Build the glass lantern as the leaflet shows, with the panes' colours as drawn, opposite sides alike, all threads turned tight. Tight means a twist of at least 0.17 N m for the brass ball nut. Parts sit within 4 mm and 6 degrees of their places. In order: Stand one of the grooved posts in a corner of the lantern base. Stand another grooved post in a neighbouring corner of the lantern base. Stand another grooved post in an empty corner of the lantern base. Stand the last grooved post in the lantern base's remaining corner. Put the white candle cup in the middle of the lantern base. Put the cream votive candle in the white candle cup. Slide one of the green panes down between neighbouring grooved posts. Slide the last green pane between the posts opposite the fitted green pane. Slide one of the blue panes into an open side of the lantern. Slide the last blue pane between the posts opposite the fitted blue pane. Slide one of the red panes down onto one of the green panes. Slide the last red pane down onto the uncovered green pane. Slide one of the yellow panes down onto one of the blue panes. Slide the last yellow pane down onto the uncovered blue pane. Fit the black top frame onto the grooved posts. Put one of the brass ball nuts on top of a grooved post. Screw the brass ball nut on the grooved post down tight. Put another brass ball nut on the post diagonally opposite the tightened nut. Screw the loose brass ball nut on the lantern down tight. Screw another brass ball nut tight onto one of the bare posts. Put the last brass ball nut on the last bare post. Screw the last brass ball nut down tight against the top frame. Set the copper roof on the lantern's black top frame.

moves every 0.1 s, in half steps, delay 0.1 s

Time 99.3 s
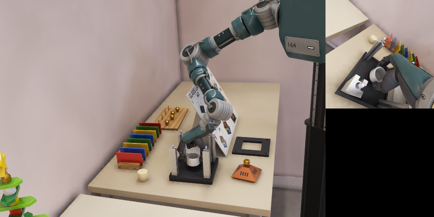C521 R512664541499600500404499528043t514516625i524573626m507575625r490543556l478541551e524583609

R505516498t502513498
R503512499500502500500
R503510499
R503506499
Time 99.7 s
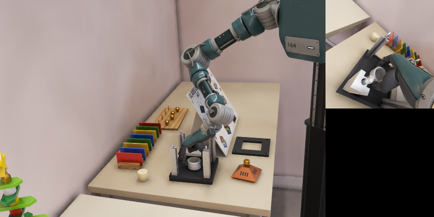C521 R512668541499600500404499528043t515516624i524573626m507575625r490543556l478541551e525585608

R503502499
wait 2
Rt501506499i500497499m500497499
Rt500500501i500500501m500499500
Rt500499500i500501500m500501500
Rt500499500i500502500m500502500
Rt500498500i500502500m500503500
Rt500498500i500503500m500503500
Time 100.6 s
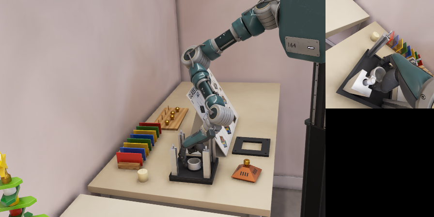C521 R513669541500600500404499528048t515513625i524576626m507577625r490543556l478541551e525585607

Rt500494500i500509500m500508500r500499504l500500502
Rt500496500m500506500l500499503
Rt500498500r500498507l501498506
Rm499501500
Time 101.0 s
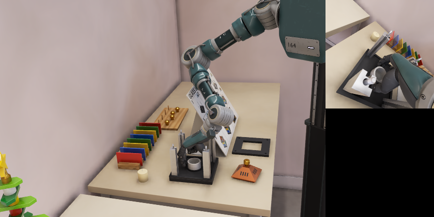C521 R513669541500600500404499528060t515509625i524584626m507584625r490541561l478540555e525585607

Rr500500503l500500503
Rr500500502l500500502
Rr500500502
hold
Rr500500501l500500501
R503490499
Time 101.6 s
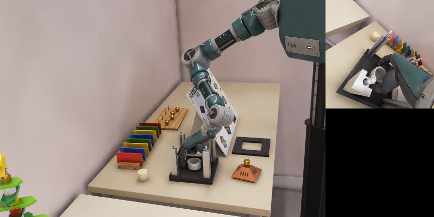C521 R513669541500600500404499528061t515509625i524585626m506584625r490541565l478539559e525585607

R503472499
R503452499
R502436501e486470513
R503426499e485464512
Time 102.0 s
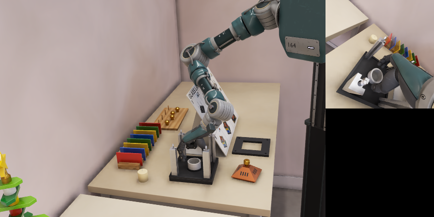C521 R513660541499600500404499528061t515509625i524585626m506584625r490541566l478539559e524581609

R503422499e486466513
R503422499e488468514
R503424499e489468512
R502426501
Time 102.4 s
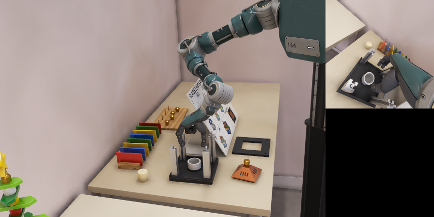C521 R512645541499600500404499529061t515509625i524585626m506584625r490541566l478539559e521576611

R498432504t500504500i499498500m500497500
R485448510t500501500i500499500m500498500
R467468519t500501500
R447492531t500506499i500497499m500497499r500500499l501500499
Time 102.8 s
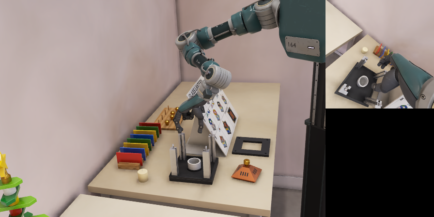C521 R510633542500600500404500529057t515511625i524583626m506582625r490541566l478539559e520570614

R431514541t500500499i500500499m500499500r500500501l501500500
R424528537t500504500i500498500m500497500r500499500e508480536
R426534524t500498500i500500501m500501500r500500501
R427534505i500499500
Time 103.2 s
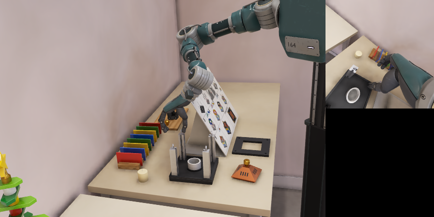C521 R493637551500600500404500529052t515514624i524582626m506580625r490540566l479539559e522565623

R428538487
R423542466
R419546448e484524433
R426544439e484526419
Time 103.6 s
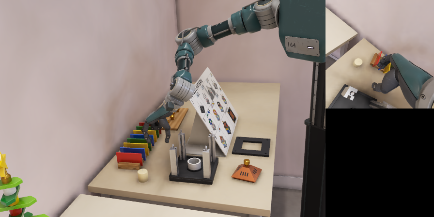C521 R476647545500600501404500529054t515512624i524581625m506582625r490540566l479539559e519569613

R438538438497500501500e488524419
R454528446
R469518461
R484510475
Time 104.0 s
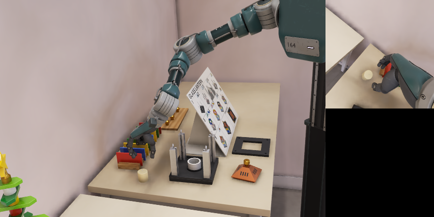C521 R464654534501600500404501529054t515512624i524581625m506582625r490540566l479539559e518573599

R495504488
hold
hold
hold
hold
